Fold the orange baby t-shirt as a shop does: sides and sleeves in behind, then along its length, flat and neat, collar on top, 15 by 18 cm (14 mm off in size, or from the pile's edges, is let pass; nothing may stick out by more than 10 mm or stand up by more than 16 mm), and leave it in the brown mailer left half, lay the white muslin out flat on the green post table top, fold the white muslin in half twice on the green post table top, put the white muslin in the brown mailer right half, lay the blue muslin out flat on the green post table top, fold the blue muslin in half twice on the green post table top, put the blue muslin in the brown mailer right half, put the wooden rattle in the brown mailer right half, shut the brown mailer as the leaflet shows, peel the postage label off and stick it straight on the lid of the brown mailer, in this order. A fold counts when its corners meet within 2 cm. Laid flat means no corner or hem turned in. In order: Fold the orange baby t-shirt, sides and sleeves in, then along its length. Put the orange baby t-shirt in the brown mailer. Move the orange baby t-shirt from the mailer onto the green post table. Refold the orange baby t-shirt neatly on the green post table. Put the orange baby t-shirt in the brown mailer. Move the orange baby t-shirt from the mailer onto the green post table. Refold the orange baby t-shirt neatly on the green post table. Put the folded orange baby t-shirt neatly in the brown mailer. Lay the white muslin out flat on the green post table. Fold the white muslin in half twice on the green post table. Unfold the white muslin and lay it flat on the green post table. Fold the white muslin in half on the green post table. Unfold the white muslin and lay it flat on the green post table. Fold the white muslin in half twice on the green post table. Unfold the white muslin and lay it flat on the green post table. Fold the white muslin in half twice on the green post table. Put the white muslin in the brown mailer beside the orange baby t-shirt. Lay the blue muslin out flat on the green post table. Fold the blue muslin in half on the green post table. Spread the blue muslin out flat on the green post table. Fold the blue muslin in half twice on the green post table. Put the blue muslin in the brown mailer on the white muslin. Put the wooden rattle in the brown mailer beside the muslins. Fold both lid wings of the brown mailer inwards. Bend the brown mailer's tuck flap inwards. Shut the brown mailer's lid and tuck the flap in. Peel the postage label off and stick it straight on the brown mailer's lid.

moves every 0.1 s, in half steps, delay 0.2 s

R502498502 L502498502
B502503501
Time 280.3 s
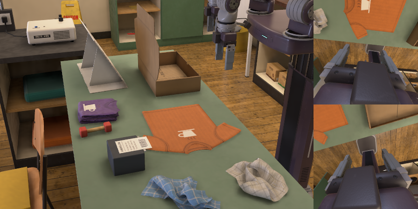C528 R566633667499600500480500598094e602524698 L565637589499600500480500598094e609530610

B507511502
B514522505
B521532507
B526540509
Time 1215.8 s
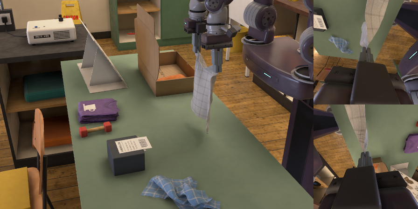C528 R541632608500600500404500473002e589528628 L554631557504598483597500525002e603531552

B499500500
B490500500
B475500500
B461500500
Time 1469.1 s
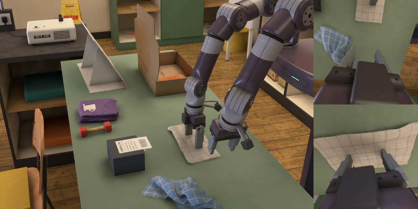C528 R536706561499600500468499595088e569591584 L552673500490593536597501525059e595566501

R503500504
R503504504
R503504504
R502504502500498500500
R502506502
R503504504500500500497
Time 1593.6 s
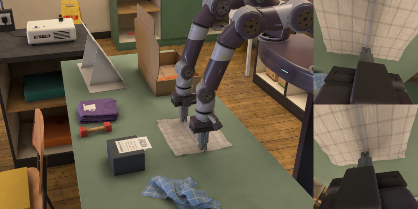C528 R529706601499600500404499471002e560587614 L543705549499600499597501525002e576587551

R502492500 L502492500
R502482500 L502482500
R502472500500502500500 L500472500
R502466502500504500500 L500468502500502500500
R502462502500504500500 L500464500
R502460500500504500500 L500460500
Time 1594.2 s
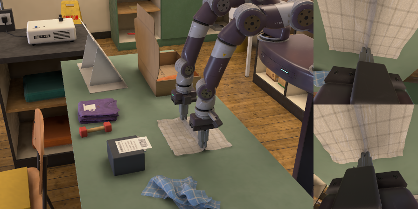C528 R529702601499600500404499472002e561583615 L543701549499600499597501525002e577582551

R504458499 L502458500500502500500
R504456501500502500500 L502456502
R506456501 L504456501
R509456502 L506456501
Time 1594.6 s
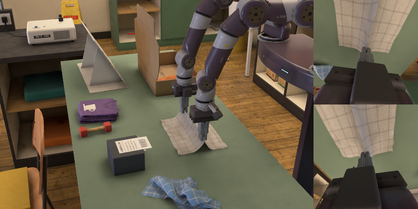C528 R529693601499600500403499474002e564575616 L543692549499600499597502524002e580574551

R511456502 L509456502
R513458504 L511458502
R517462505 L513464504
R519466505 L517466505
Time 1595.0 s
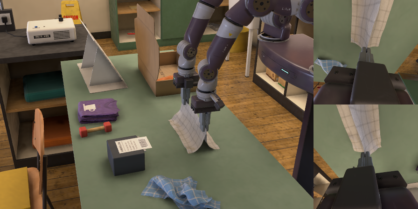C528 R531683602499600500403499474002e568567617 L544683549498600499597502524002e584566551

R526468507 L526468507
R534470510 L534470508
R540476509 L540476509
R541482511 L543482510
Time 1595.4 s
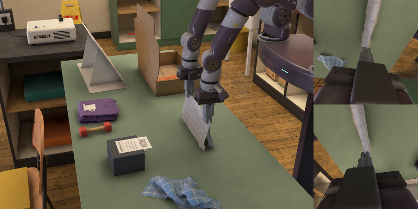C528 R536676603498600500403499474002e573559619 L549676550498600499597502524002e589559552

R539490511 L541490511
R541498511 L539498511
R541500511 L541502511
R541500511 L543500510
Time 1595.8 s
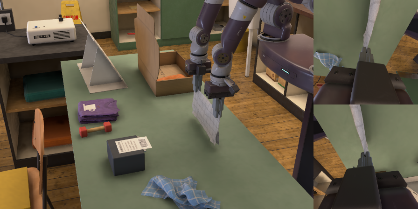C528 R545673605499600500403499474002e577555620 L558672553498600499597502524002e593555553

R541500511 L542500508
R536500509 L536500507
R528500507 L528500507
R521500504 L522500506
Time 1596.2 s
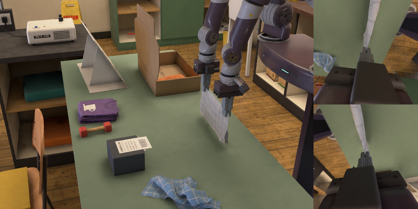C528 R553673608499600500403499474002e581553620 L566673555498600499597502524002e596552554

L511500502
R504500501
hold
L502498502
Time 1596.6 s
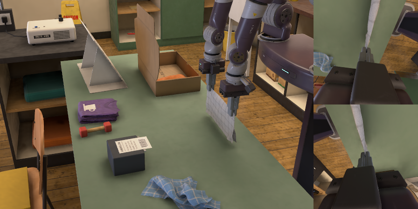C528 R557674608499600500403499474002e582552620 L570673556499600499597502524002e597552555

hold
hold
hold
hold
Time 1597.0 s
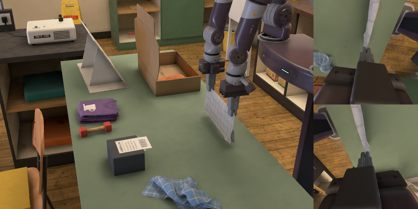C528 R557674608499600500403499474002e581552620 L570673556499600499597501524002e597552555

hold
hold
hold
hold
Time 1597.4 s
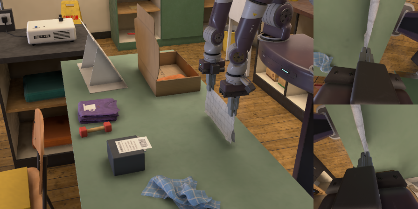C528 R557674608499600500403499474002e581552620 L570673556499600499597501524002e597552555

R502504500 L500504500
R500512498 L498512498
R498518498 L495518497
R493522497 L491520498
